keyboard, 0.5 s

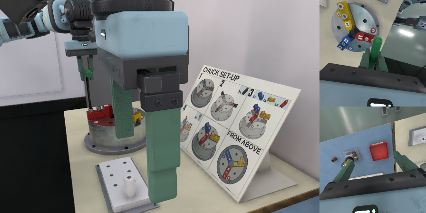R -22 113 217, 0 100 0, -36 0 93, 110. L -250 163 845, 1 100 0, -90 1 -44, 17. Base. Camera 413, -1 31 95, 100 2 0

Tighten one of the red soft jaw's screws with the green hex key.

L> a1 e64 x17
